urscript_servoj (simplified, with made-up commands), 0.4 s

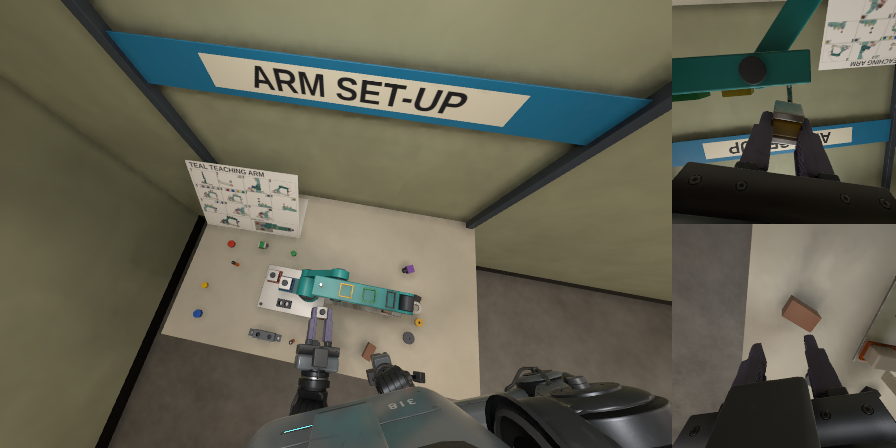R joints -14 34 -89 121 76 -76 -76, 31 -109 874, 0 0 -100, 100 0 0, 45. L joints -53 18 -50 129 32 14 -35, 217 27 1088, 95 -26 -17, 30 92 26, 27. Torso joints 596. Base. Camera 215 -10 1703, 36 -7 -93, -19 -98 0
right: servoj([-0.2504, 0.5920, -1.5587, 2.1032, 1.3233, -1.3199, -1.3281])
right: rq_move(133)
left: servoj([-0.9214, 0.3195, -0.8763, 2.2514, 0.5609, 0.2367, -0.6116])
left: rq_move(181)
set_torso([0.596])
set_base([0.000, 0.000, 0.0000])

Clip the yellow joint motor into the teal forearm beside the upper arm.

right: servoj([-0.2504, 0.5909, -1.5603, 2.1025, 1.3253, -1.3200, -1.3283])
left: servoj([-0.7410, 0.2016, -0.9017, 2.1142, 0.4231, 0.2692, -0.3931])
left: rq_move(213)
set_base([0.000, 0.000, -0.0001])
